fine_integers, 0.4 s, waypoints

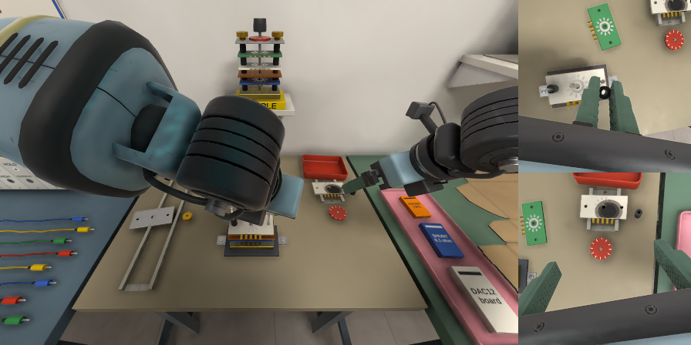R 493 -241 158, 48 12 -87, 27 -96 1, 108. L 432 -16 169, 46 -17 -87, -34 -94 1, 13. Base. Head 0 43. Camera 217 0 442, 73 0 -68, 0 -100 0
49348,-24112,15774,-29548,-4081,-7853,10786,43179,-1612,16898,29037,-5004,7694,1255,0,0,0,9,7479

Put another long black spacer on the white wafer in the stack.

49361,-24123,15760,-29547,-4085,-7854,10786,43765,-1819,16701,29038,-4996,7704,2,1,4,0,10,7469
